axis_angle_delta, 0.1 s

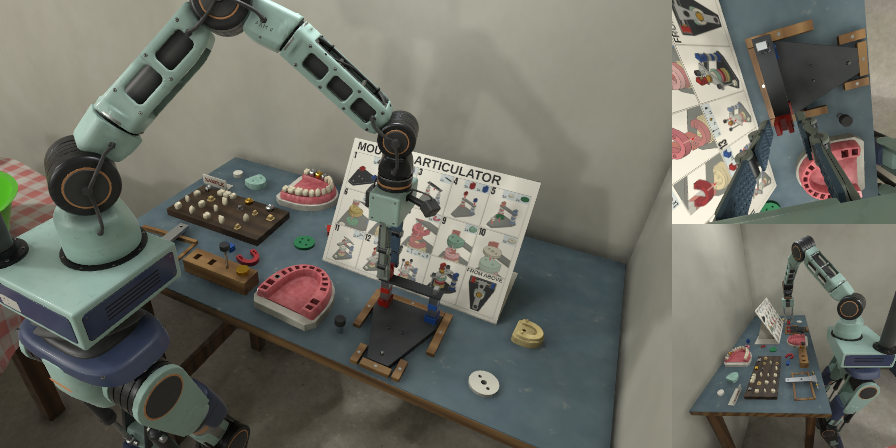R 337 -435 958, 0 -1 -100, -100 -1 0, 36. Base. Camera -412 -714 1586, 73 39 -56, 48 -88 1

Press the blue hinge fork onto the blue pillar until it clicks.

position: 0.3 0.3 3.3; rotation: 0.00 0.00 -1.00 1.0
base: 0.0 0.0 0.0
